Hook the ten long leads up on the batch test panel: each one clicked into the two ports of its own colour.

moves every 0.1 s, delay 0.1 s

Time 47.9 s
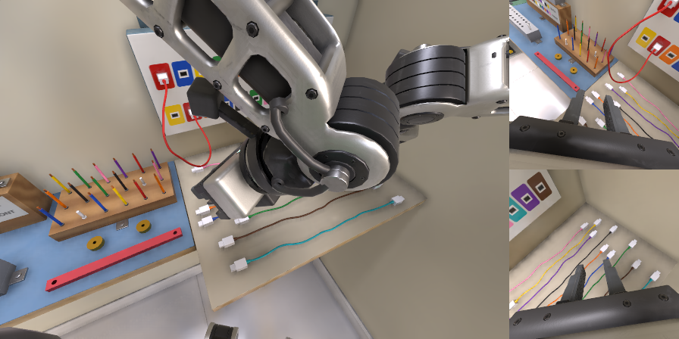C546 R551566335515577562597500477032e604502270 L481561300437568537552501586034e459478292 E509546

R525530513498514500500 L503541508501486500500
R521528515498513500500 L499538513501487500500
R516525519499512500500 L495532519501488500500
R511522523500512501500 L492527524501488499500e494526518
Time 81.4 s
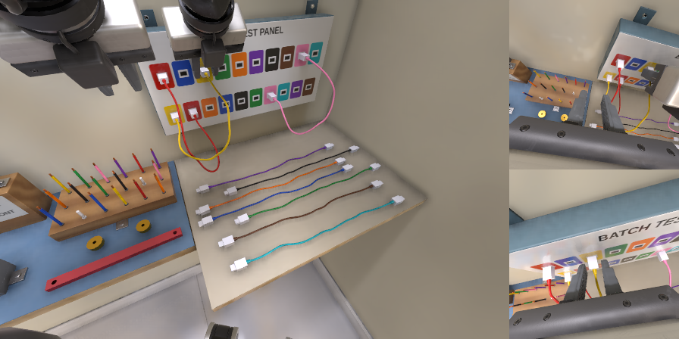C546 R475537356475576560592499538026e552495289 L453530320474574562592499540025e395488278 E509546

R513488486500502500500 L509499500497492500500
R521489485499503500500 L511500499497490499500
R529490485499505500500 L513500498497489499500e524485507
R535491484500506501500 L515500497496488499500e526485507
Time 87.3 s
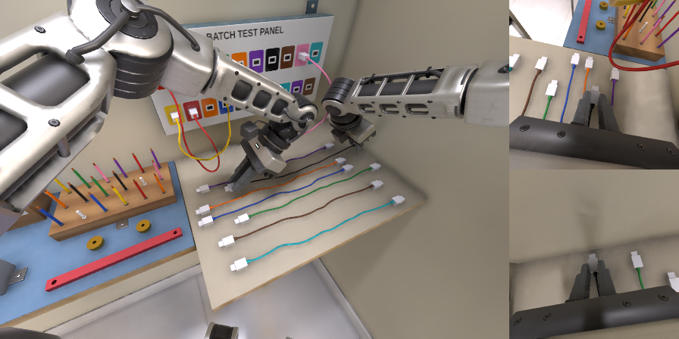C546 R575590364555579528546500411015e582520291 L487590324437574477464500593015e464514311 E509546

R508483474499484500500e535477475 L515482477500517500500
R507482473499482500500 L516480476501518500500
R505479473500483500500 L516475477501519500500
R502475476500484500500 L516469480501519500500
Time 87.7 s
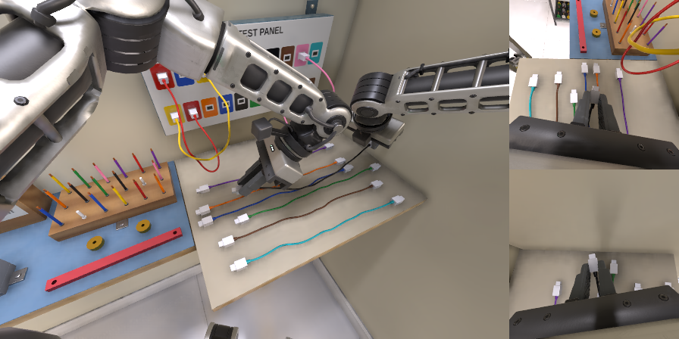C546 R578582353547579540565500424015e596510281 L493582315434574492488499599015e468506307 E509546

R498471480499485500500 L514463485501519500500
R494467483499486500500e515483475 L512459490501518499500
R490464486499486500500e511483477 L509455497500518499500e497465479
R488463489500486499500e509485479 L507453503500519499500e494462476
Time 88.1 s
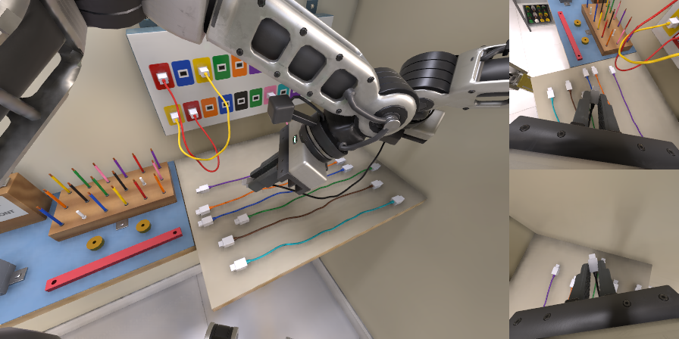C546 R577569344536579550581500441015e606503268 L499566308435575513516497599015e469494301 E509546

R487463492500486500500e507488482 L506452508500519498500e490464475
R485463495500486500500e504489484 L504453514500519498500e486467475
R482463497500486500500e502489488 L501455521500519499500e485471475
R481464499500486500500e499490492 L500458526500519500500e483479483
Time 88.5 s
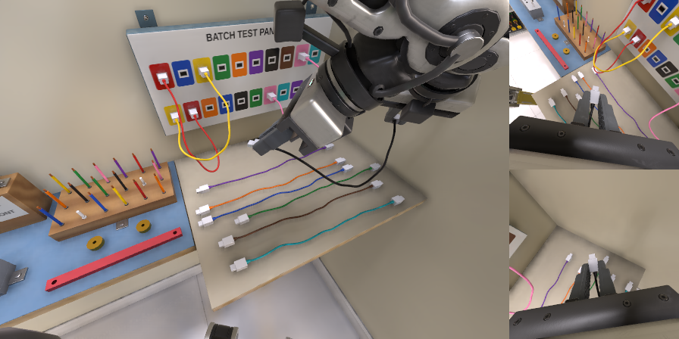C546 R572553340525579556591500460015e609498260 L502546311443577530543497590015e465479290 E509546

R479466502500486500500e497491496 L498464532500519501500e481489494
R478469505500485500500e495492499 L496471537500519501500e480496501
R477474508500485501500e493493503 L495480540500518501500
R476477510500486501500 L494488541500517502500
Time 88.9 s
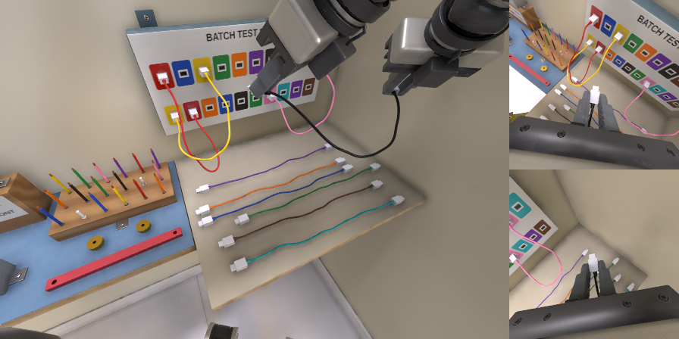C546 R563539341513579560598499480015e608494258 L501530324453576545567497574015e457473287 E509546

R476482512500486500500 L493497543501517502500
R475486514500487500500 L493504543501516502500
R475490516500487500500 L493511540501514501500
R476493516500487500500 L493517537501512501500
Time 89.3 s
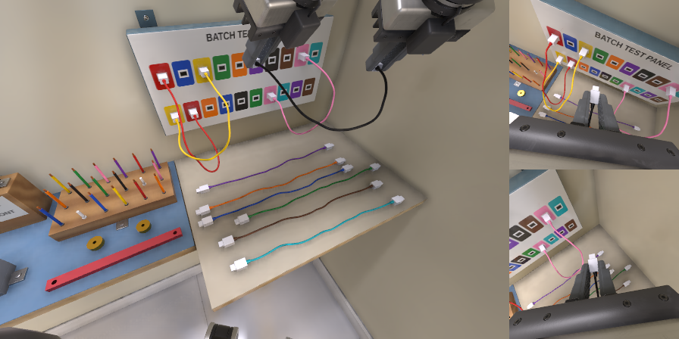C546 R553530346500579561600500501015e604492262 L499528342464575555583499556015e450476291 E509546

R478496516500488500500 L493525532501510501500
R478498517500489500500 L494531527501508501500
R479500517500490500500e487502514 L495536520500505500500
R481501516501490501500e488502512 L496539513500503500500
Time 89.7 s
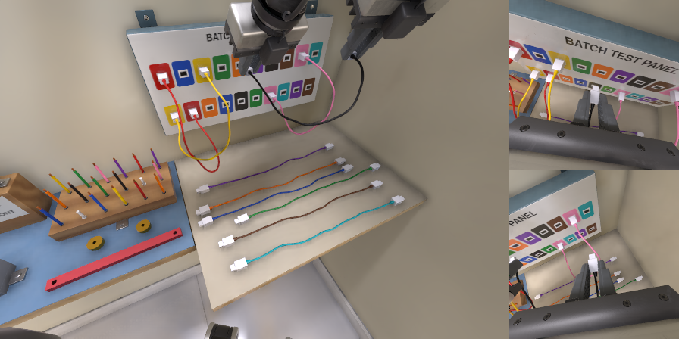C546 R543528353489579560598500519015e599493269 L496538357471574561590500543015e445482298 E509546

R484502513501492501500 L498539507
R486502512500493500500 L499536503
R488502510500494500500 L500527501
R491502508500496500500 L500518500
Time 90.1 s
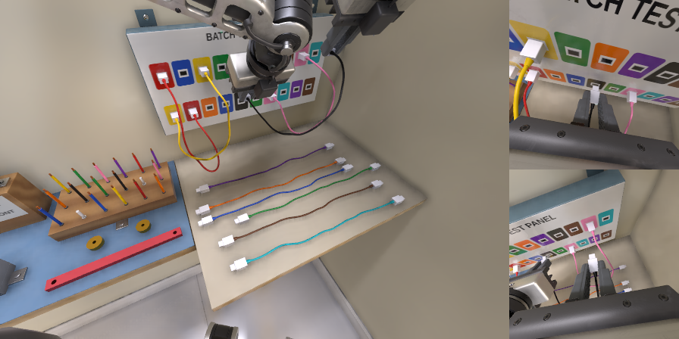C546 R535529359481579558595500531015e594494274 L495554361473574562592500540015e446489303 E509546

R496501504501498500500 L500509499
hold
R500500500500500500500
hold
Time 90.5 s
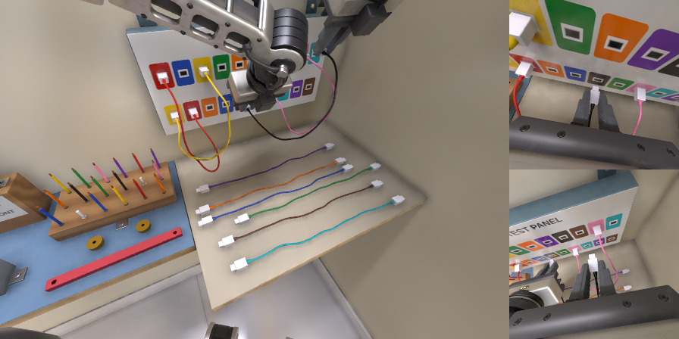C546 R533529361479579558594500535015e593495276 L495559360473574562592500540015e446491304 E509546

hold
L498499505
L496499509500501500500
L495500510
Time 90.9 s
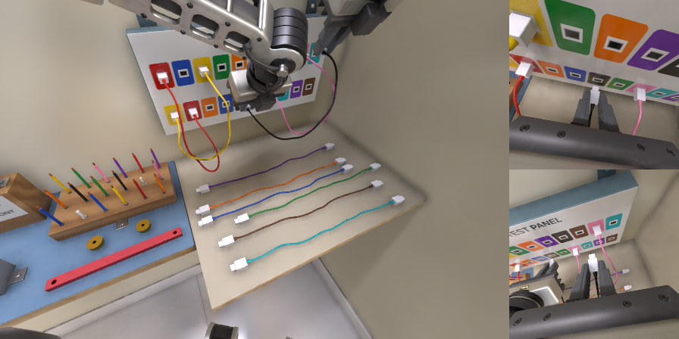C546 R533529361479579558594500535015e592495276 L494559361473574562592500540015e446491304 E509546

L496500509
L496500510
L493501513
L492501515
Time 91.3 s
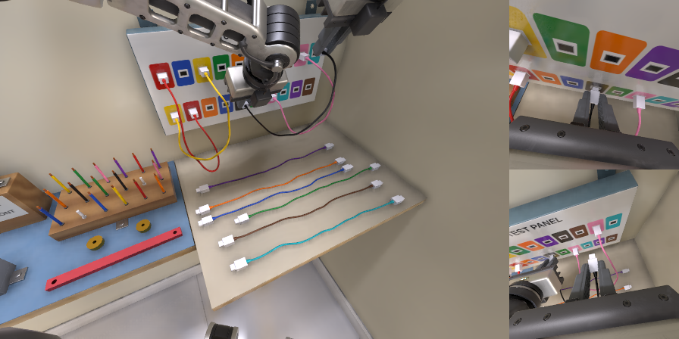C546 R533529361479579558594500535015e592495276 L493559365474574562592500539015e445492305 E509546

L492501516
L492501515
hold
L492501515
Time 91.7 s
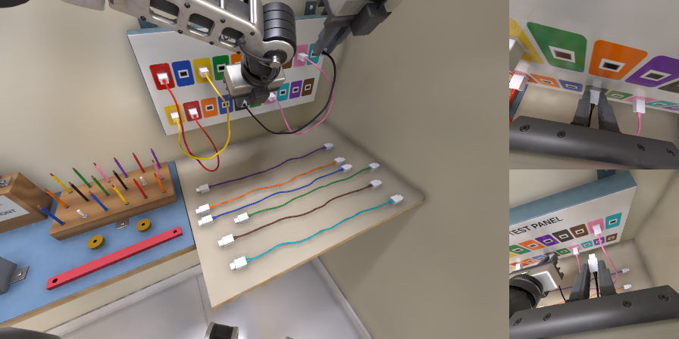C546 R533529361479579558594500535015e592495277 L492559367474575560592500540015e444493306 E509546

L493501514
L495501508
L498501501
L499501500
hold
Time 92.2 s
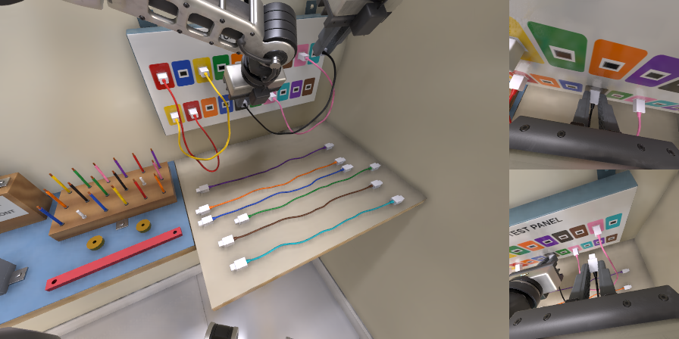C546 R533529361479579558594500535015e592495276 L492559366474575561592500539015e445493305 E509546

hold
L498501501500500501511
hold
hold
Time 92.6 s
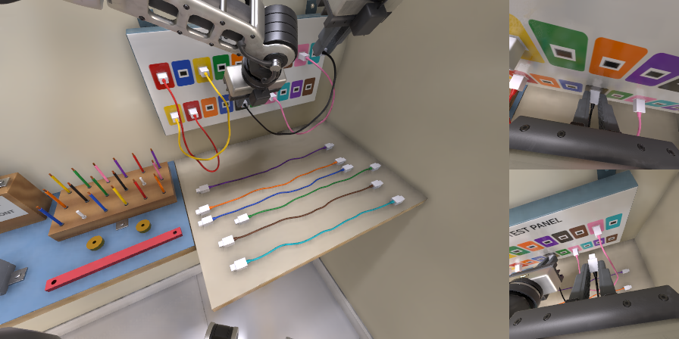C546 R533529361479579558594500535015e592495276 L492559366474574562592500539026e445492305 E509546

hold
R500500499500499500500 L502496497
R499499499500498501500 L504489493
R497499499500497501500 L506481488
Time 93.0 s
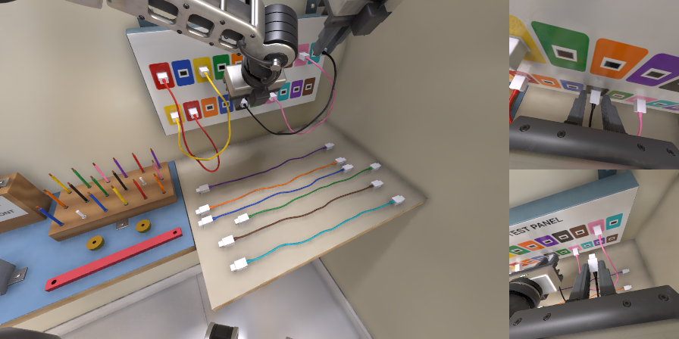C546 R533529361478579558593500536015e593495276 L493558365473574562592500539026e445492305 E509546

R495499499500497501500 L508474483
R492500500500496502500 L509469480
R490501501500496502500 L510466478
R487503502501497501500 L508466478
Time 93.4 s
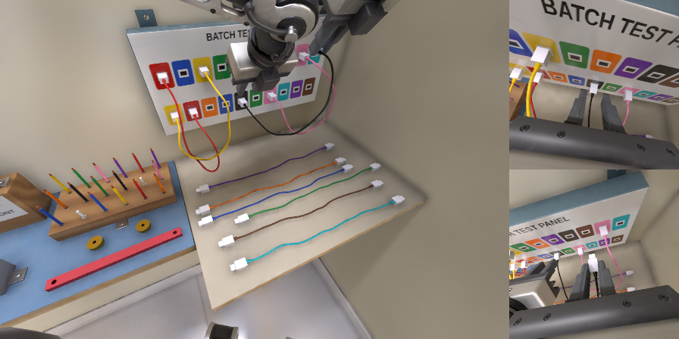C546 R530529361473578556591502540015e593496277 L496546358474574562592500539026e445487301 E509546

R482504503501498500500 L503467478499500499500
R477506505500500499500 L495470478499501499500
R473508507500502498500e477495511 L487475478499502498500
R475510509e476496511 L483482479499502498500
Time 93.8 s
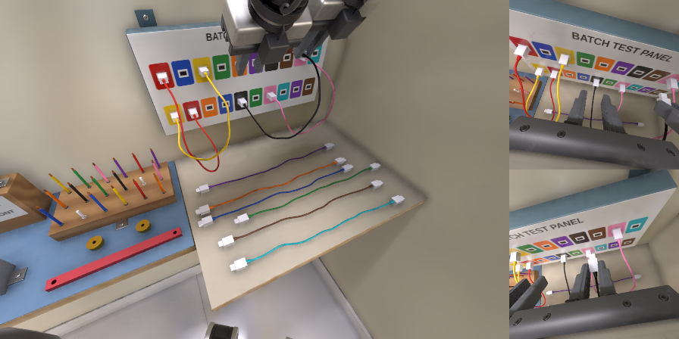C546 R522531363473578556591502542015e588497280 L496533348475575562593499538026e442480296 E509546

R480512510500501499500 L483488483498502498500
R487513510 L487494487
R492512510 L490498491498500500500
R497507507 L494500494
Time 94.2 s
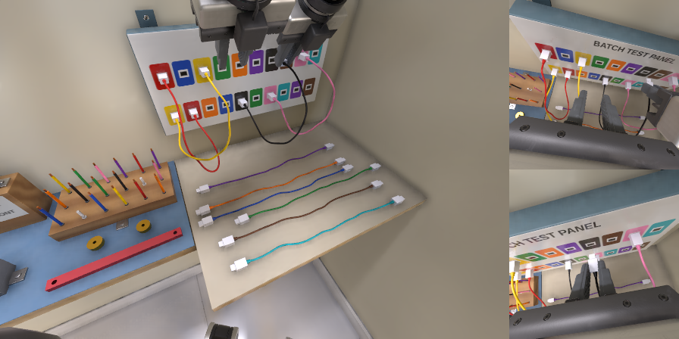C546 R514536367475579556591500540015e580497284 L489528341479576561593498536026e432477291 E509546

hold
R500501500
hold
hold
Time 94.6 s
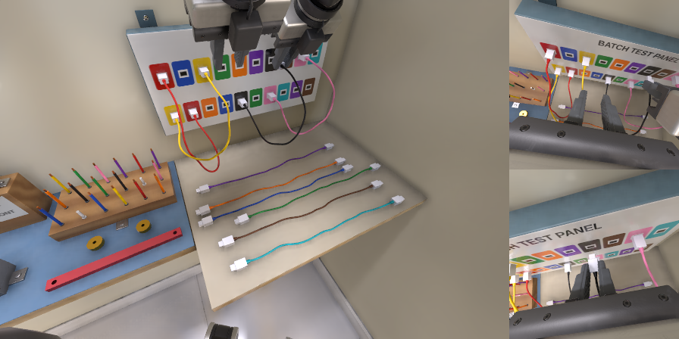C546 R514538368475578557591500541015e578498286 L488528340478577560593498536026e431477291 E509546

hold
R498500504
R496500509
R495500510
R496499509 L499500500
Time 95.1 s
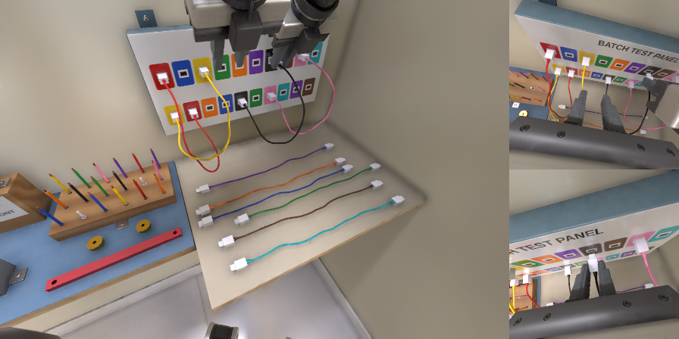C546 R513538370475579556591501541015e577499287 L488528340478577560593498536026e431477291 E509546

R496499510
R495500512
R494500514
R493500515
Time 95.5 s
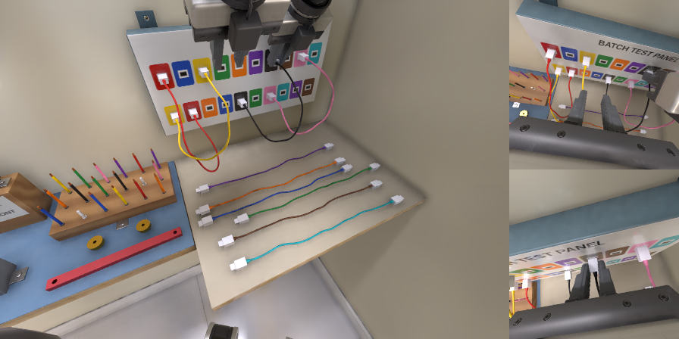C546 R511538374475579555591500541015e572501289 L488528340478577560593498536026e430477291 E509546

R494500513
hold
R493500513
R494500512
R496500506
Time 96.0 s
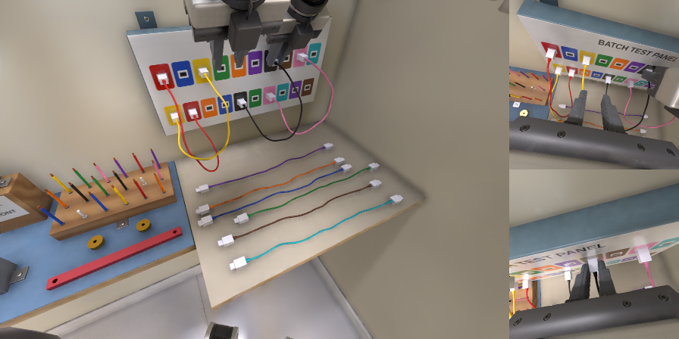C546 R511538375476581554591500541015e570502291 L488528340478577560593498536026e430477292 E509546

R500500500
R500500498
hold
hold
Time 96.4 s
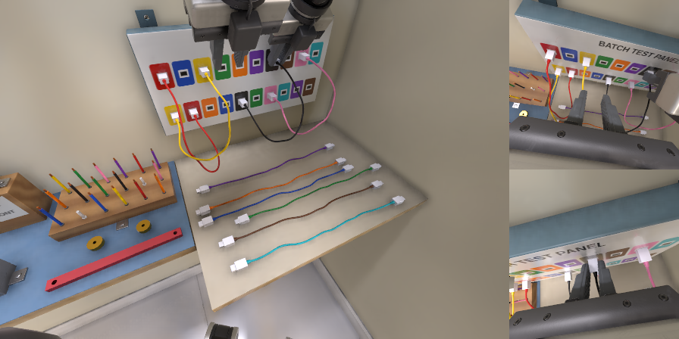C546 R512538373475579556592500540015e573501288 L488528340478577560593498536026e430477291 E509546

R499500499500500500511
hold
hold
hold
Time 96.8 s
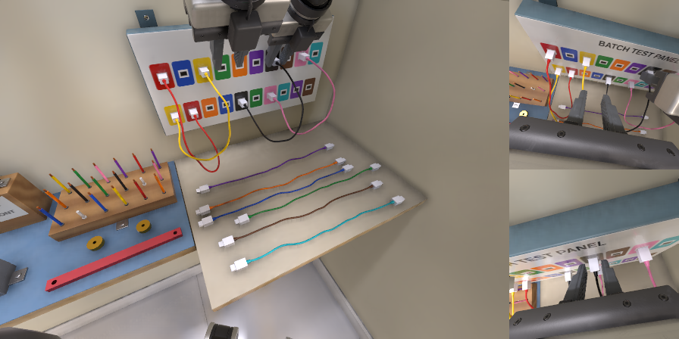C546 R511538373475578557592500540026e573501289 L488528340478577560593498536026e430477291 E509546

R501499499 L500500500500499500500
R503494495 L501499496500497500500
R506489490 L501497491499494500500
R511487484500503500500e514486488 L501496486498491500500
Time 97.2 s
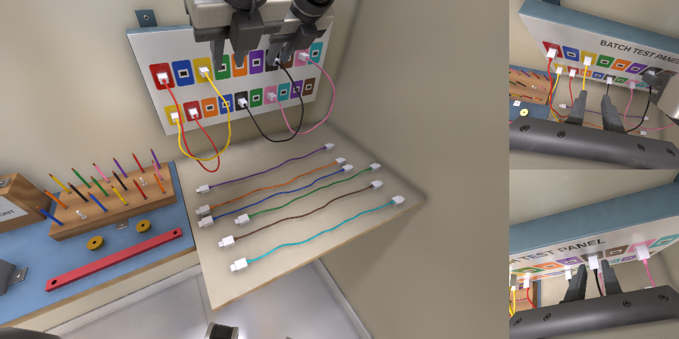C546 R512536372475578557592500540026e574500288 L488528339476577559592499539026e431476290 E509546

R517488478500506500500e519483484 L501497483498488500500
R522489474500509500500e523483480 L501498480498486500500
R526491471500511500500e524484478 L502498478498484500500
R529493469500513501500e525485476 L501500476498483499500
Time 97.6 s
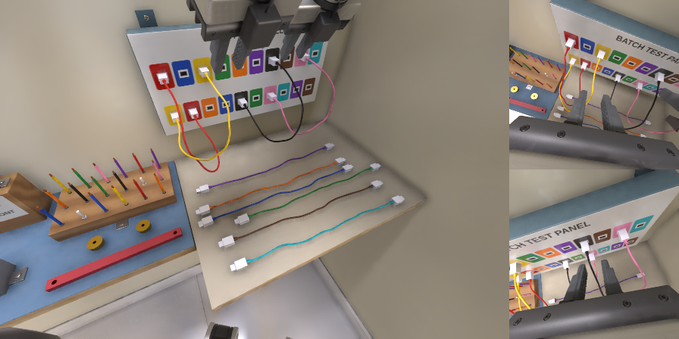C546 R520531362481578559595500531026e582494282 L489527331466579552583500555026e436474289 E509546

R531496468499514501500e525487474 L501504475497482499500
R533501468499515500500 L501508474497482500500e516495495
R534506468500517500500 L501511474498481500500
R534512469500518501500 L499517473499481500500
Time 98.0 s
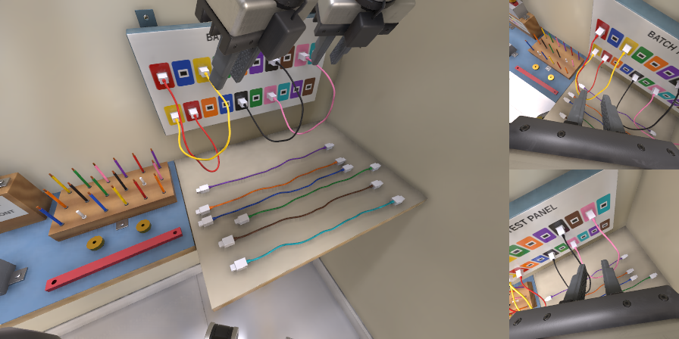C546 R533530348493578562600501510026e592488270 L489529320455581538566502575026e443472287 E509546

R534519472500518501500 L499524473499481500500
R532527476500519501500 L498531473500482500500
R530533478500519501500e511503491 L498537474501483501500e516504503
R528539482500519500500e506505497 L496542476501483501500e519506504
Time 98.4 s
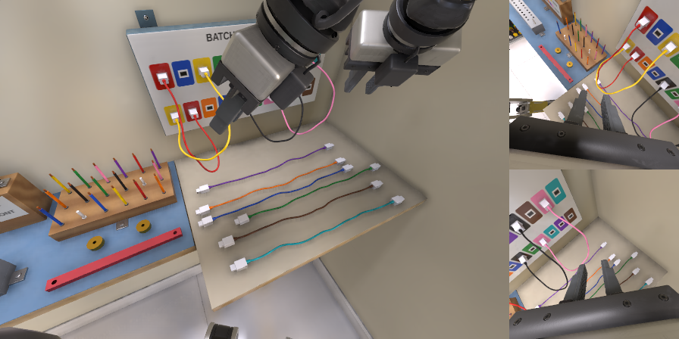C546 R547540336509578563598503482026e601488262 L488540309446580524543502590026e449472287 E509546

R526543487500519500500e503508505 L495544479502484501500
R522546493499520501500e498511513 L494545483503485502500
R519546497500520501500e493513519 L493546486503485503500
R515546502500519500500e488515525 L491545491502485503500
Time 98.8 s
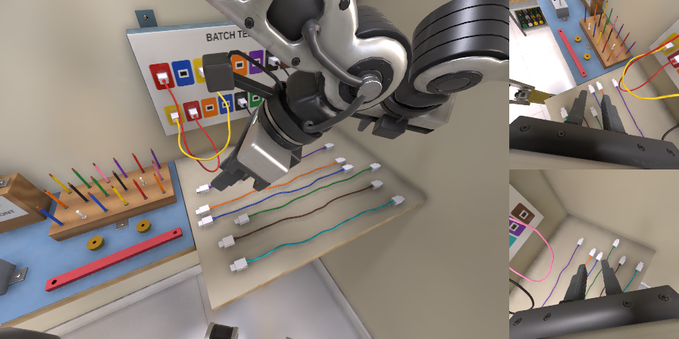C546 R558558331525578557589504455026e603491263 L486559300439578514521499598026e458476290 E509546

R512544507499519500500e484517529 L489542496501485502500
R508541514499519500500e478519532 L487539503500484502500
R504538520499519499500 L486536510500484502500e498529524
R499533526498519499500 L484531518499483501500e480537532
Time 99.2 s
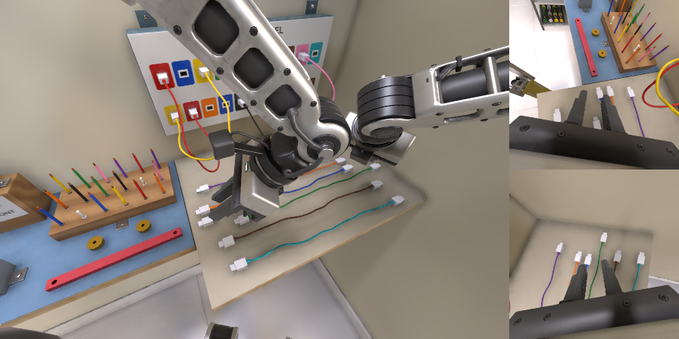C546 R563577336541578547573503432026e596498275 L481577300434575500497498600026e465485296 E509546

R494527531498519499500 L482526524498482500500e467541533
R493520531498518499500 L481521525499482500500e466537526
R493515528499517500500 L483515522500483500500e471530517
R495510522500514501500 L487509517500487500500e477523511
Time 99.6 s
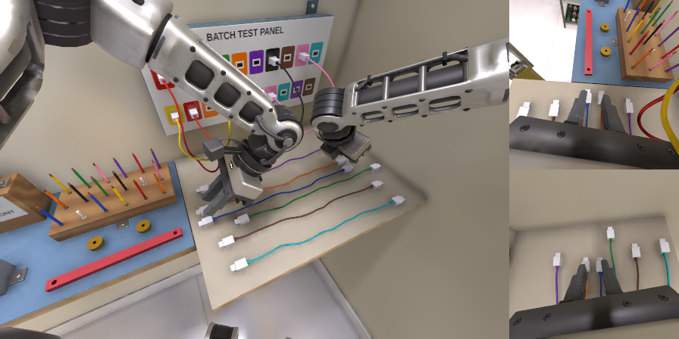C546 R561588348553579531551499414026e582509289 L473588309436574481471500596026e454501309 E509546

R497506515501510500500 L491506512500491500500
R499502508501505500500 L495503506500495500500
hold
hold
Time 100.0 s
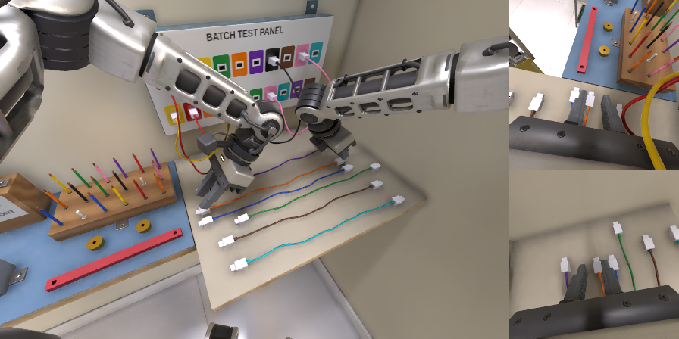C546 R560590354556579525540500408026e573515293 L470590314439574473459500591026e447507312 E509546

hold
hold
hold
R500507500 L501507500
R500515500 L501514501
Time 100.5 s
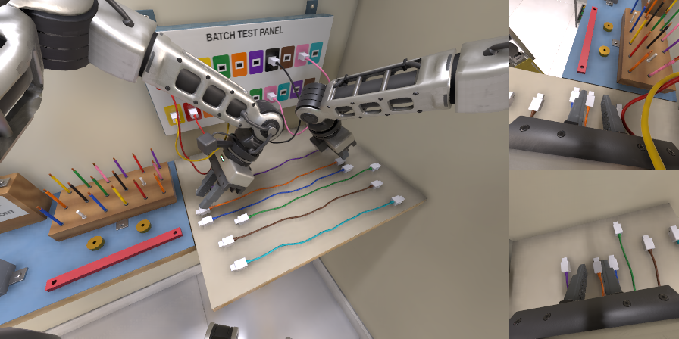C546 R560590354556579525540500408026e574515293 L470590314439574473460500592026e447507312 E509546

R500518500 L501517501
R500514500e501512502 L501515500e500514504
R500510500e503512501 L500510499e496514504
R501506500e503509500 L500506500e495511503
